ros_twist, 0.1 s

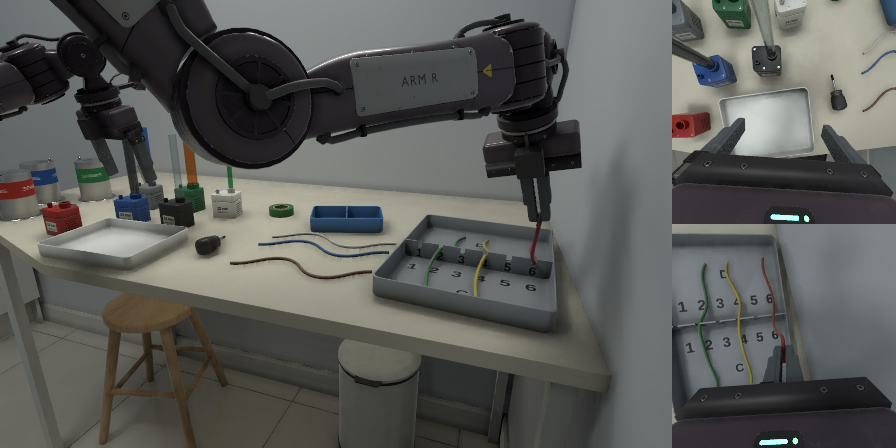R 607 -537 955, 33 -19 -93, 3 -98 22, 5. L 431 150 973, 24 0 -97, 0 -100 0, 110. Camera -18 -581 1123, 81 49 -32, 52 -85 0

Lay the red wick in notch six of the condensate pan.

right_twist: {linear: {x: -0.101, y: 0.002, z: -0.118}, angular: {x: 0.06, y: 0.26, z: 0.02}}
right_gripper: {position: 0.000}
left_twist: {linear: {x: 0.000, y: 0.000, z: 0.000}, angular: {x: 0.00, y: 0.00, z: 0.00}}
left_gripper: {position: 0.110}
